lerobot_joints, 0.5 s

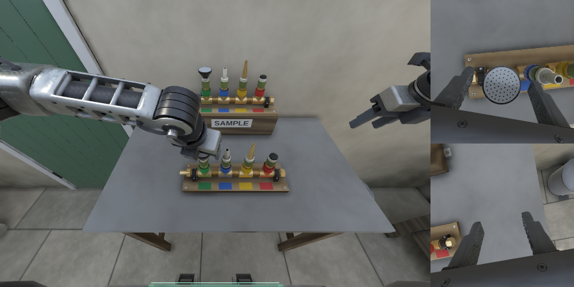R joints 75 86 -66 111 -96 80 25, 427 -415 223, 34 0 -94, 0 -100 0, 54. L joints 92 28 -98 124 -114 80 82, 381 35 157, 34 -11 -93, -31 -95 0, 75. Torso joints 476. Base. Head 0 49. Camera 118 0 496, 66 0 -75, 0 -100 0
{"right_j1.pos": 74.6, "right_j2.pos": 86.0, "right_j3.pos": -66.1, "right_j4.pos": 111.2, "right_j5.pos": -96.4, "right_j6.pos": 80.2, "right_j7.pos": 25.2, "right_grip.pos": 49, "left_j1.pos": 92.0, "left_j2.pos": 27.9, "left_j3.pos": -97.9, "left_j4.pos": 124.4, "left_j5.pos": -113.6, "left_j6.pos": 79.7, "left_j7.pos": 81.7, "left_grip.pos": 68, "t1.pos": 475.9, "forward.pos": 0.0, "left.pos": 0.0, "turn_left.pos": 0.0, "pan.pos": 0.0, "tilt.pos": 49.0}

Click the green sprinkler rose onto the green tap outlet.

{"right_j1.pos": 74.5, "right_j2.pos": 86.0, "right_j3.pos": -66.1, "right_j4.pos": 111.2, "right_j5.pos": -96.4, "right_j6.pos": 80.1, "right_j7.pos": 25.3, "right_grip.pos": 49, "left_j1.pos": 97.0, "left_j2.pos": 40.6, "left_j3.pos": -92.7, "left_j4.pos": 131.6, "left_j5.pos": -105.5, "left_j6.pos": 82.8, "left_j7.pos": 77.0, "left_grip.pos": 68, "t1.pos": 475.8, "forward.pos": 0.0, "left.pos": 0.0, "turn_left.pos": 0.0, "pan.pos": -0.1, "tilt.pos": 48.9}
